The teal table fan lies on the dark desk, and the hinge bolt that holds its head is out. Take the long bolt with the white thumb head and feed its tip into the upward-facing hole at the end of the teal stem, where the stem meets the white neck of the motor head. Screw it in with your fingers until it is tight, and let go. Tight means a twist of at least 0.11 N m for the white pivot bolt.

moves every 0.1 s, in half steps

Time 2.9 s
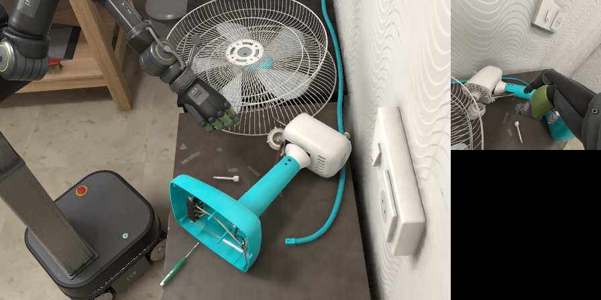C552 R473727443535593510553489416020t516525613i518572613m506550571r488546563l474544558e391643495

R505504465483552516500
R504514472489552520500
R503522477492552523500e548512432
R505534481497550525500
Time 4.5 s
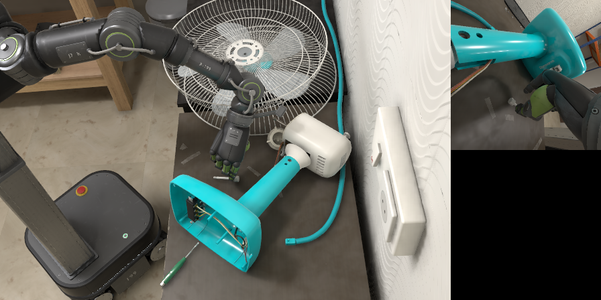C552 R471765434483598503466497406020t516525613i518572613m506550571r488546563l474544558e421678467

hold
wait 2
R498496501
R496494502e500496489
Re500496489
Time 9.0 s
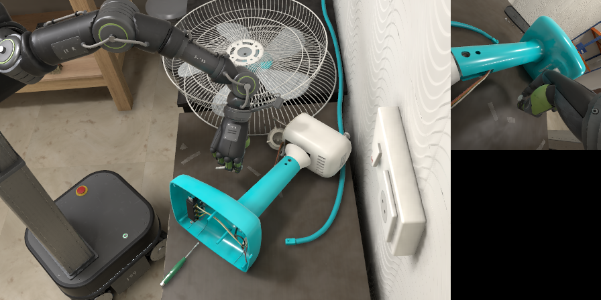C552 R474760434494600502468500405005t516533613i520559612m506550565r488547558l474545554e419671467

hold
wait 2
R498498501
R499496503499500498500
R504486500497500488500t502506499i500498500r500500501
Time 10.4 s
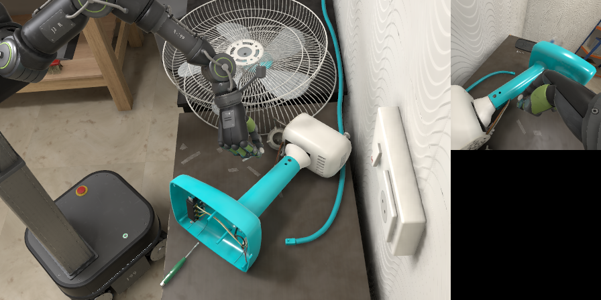C552 R487745433545589496476508403005t516534613i519561612m506550565r488547559l474545554e411656479

R542468498493496451500e494532574
R543470499493496451500e497558586
R543474499493494451500e497580586
R540480498493494453500e494600578
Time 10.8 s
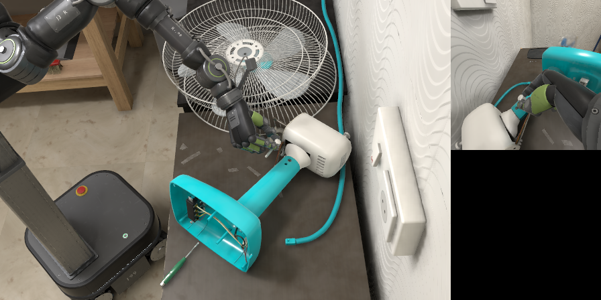C552 R498738432575566494483511402005t516534613i519560612m506550565r488547559l474545554e410666495

R536486498493494453500t501505499i501496499
R528494499495494457500i501495499r500500499
R518502501496496465500t501506498l500500499
R506508500496498476500m500500499
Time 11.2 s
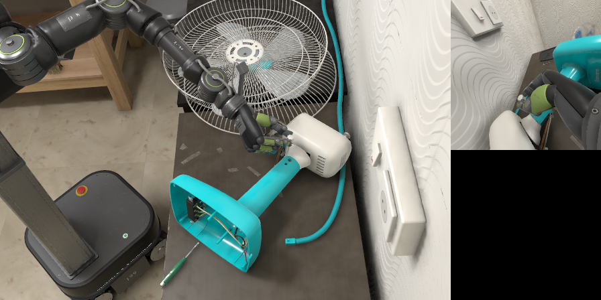C552 R504736432590543496490512401005t516534614i520560612m506550565r488547559l474545554e408688505

R500508500498498484500r500500499
R497504499
hold
R497498499
hold
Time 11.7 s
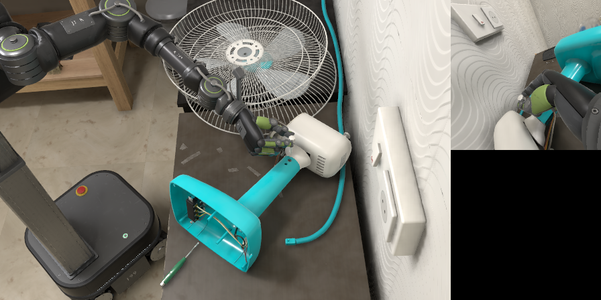C552 R505737432594534497492511401005t516534613i520560612m506550564r488547558l474545553e407696506

hold
hold
hold
R496498500
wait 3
R499502498501500502500
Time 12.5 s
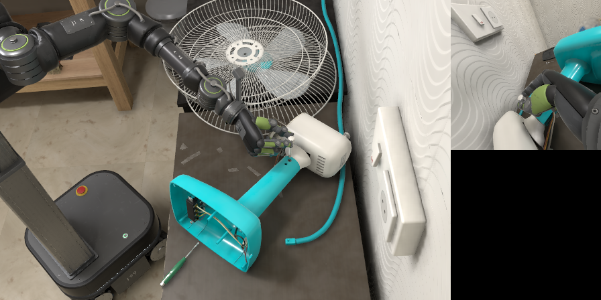C552 R505738432594535496492511401005t516534613i520560612m506550564r488547558l474545553e407696506

R499506498503502503500
R499506498503502503500
R497506499
R497506499
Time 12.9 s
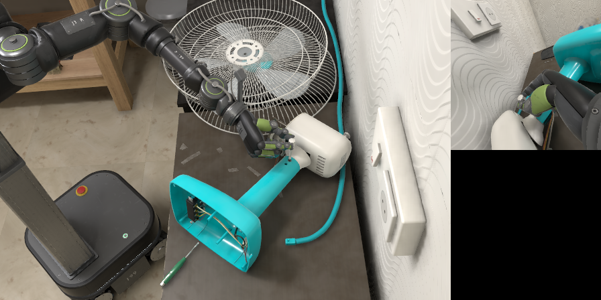C552 R505739431593536496491513401005t516534613i520560612m506550564r488547558l474545553e408695505

R496506502
R498504501
R498504501
R497504499
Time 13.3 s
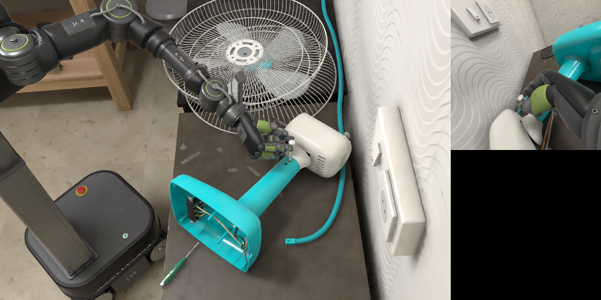C552 R505741431593536496491513401005t516534613i520560612m506550564r488547558l474545553e408696505

R496504500
hold
hold
hold
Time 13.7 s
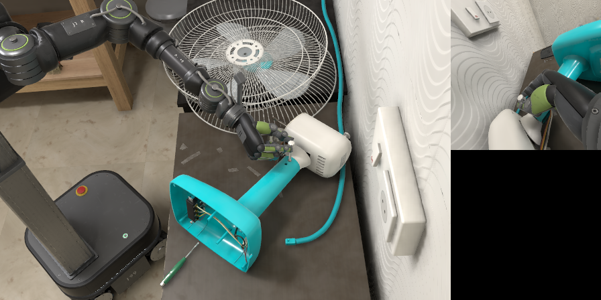C552 R504741431593536496491513401005t516534613i520560612m506550564r488547558l474545553e407697505

R498504501
R497510499
R497512499499498503500
R497514499496494506500t500508499i500495499
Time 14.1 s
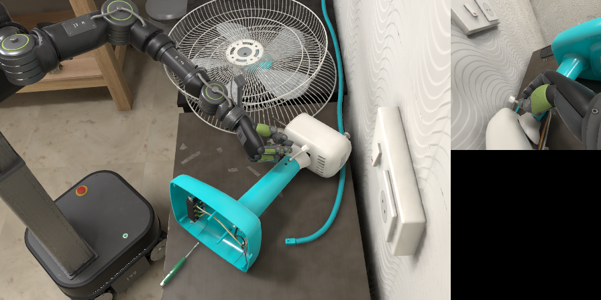C552 R504743431593537497491512401000t517538612i520557611m506550564r488547558l474545553e407698504

R497510499494488511500t499503501i499505501m500501505r500500504l500500503
R497508497489484515500e512480488
R498506496484476524500t499500501m500500505
R498504496487480521500r500499503l500499503
